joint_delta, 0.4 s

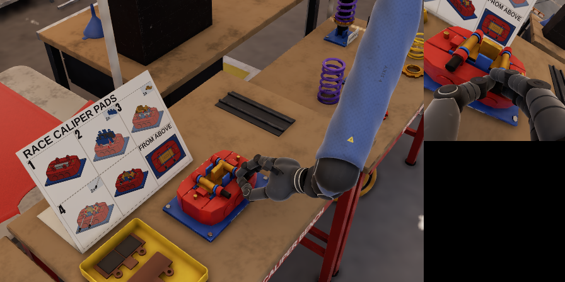R joints 124 1 -132 127 -67 -47 -82, 756 36 92, 85 6 -51, 29 -89 36, 0, tips 0 -10 176, 15 2 175, -15 21 178. Torso joints 589. Base. Camera 220 689 1000, 52 -52 -68, -72 -69 -2

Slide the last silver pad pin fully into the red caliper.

R501501499500501498498531t500481501i500521503m500517500 B500500500
